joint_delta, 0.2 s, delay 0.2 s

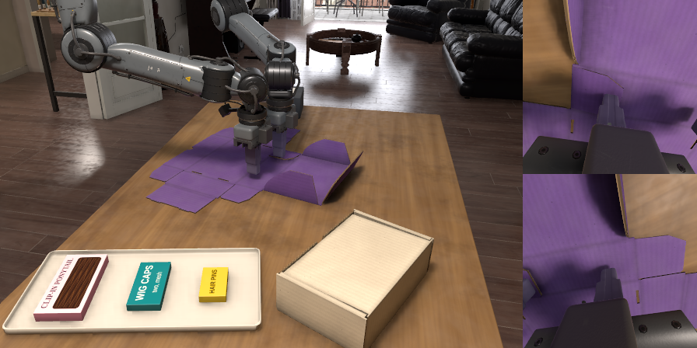R joints 0 2 -26 81 -11 -81 37, 381 -77 33, 1 0 -100, 0 -100 0, 0. L joints 8 5 -32 74 -36 -76 66, 383 58 23, 0 -1 -100, -1 -100 1, 0. Torso joints 646. Base. Camera 902 -964 552, -43 77 -46, 87 49 -1

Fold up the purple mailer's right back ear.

R450513647554410497445500 L502504489489508508500500
